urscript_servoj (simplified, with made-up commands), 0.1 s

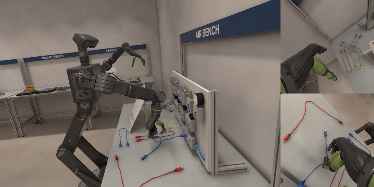R joints 94 55 -117 83 -86 82 18, 474 -404 85, 39 -3 -92, -90 -20 -38, 14, tips 18 27 107, 17 68 108, 6 44 74, -10 40 66, -21 39 59. L joints 106 86 -69 104 89 -91 18, 405 448 412, -1 -1 -100, -100 1 1, 96, tips 15 12 123, 21 -106 124, 4 -106 125, -13 -107 122, -28 -104 102. Torso joints 457. Base. Camera 398 -1228 554, 0 97 -25, 99 -2 -11
right: servoj([1.6373, 0.9523, -2.0446, 1.4533, -1.5043, 1.4305, 0.3181])
right: rq_move(218)
right: set_thumb([0.018, 0.027, 0.107])
right: set_index([0.017, 0.068, 0.108])
right: set_middle([0.006, 0.044, 0.074])
right: set_ring([-0.010, 0.040, 0.066])
right: set_little([-0.021, 0.039, 0.059])
left: servoj([1.8569, 1.5076, -1.1968, 1.8223, 1.5615, -1.5935, 0.3089])
left: rq_move(0)
left: set_thumb([0.015, 0.012, 0.123])
left: set_index([0.021, -0.106, 0.124])
left: set_middle([0.004, -0.106, 0.125])
left: set_ring([-0.013, -0.107, 0.122])
left: set_little([-0.028, -0.104, 0.102])
set_torso([0.457])
set_base([0.000, 0.000, 0.0000])

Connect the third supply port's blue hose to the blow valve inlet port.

right: servoj([1.6038, 0.9408, -2.0266, 1.3462, -1.3835, 1.5026, 0.3986])
right: set_thumb([0.017, 0.027, 0.107])
right: set_ring([-0.010, 0.040, 0.067])
set_base([0.000, 0.000, 0.0001])
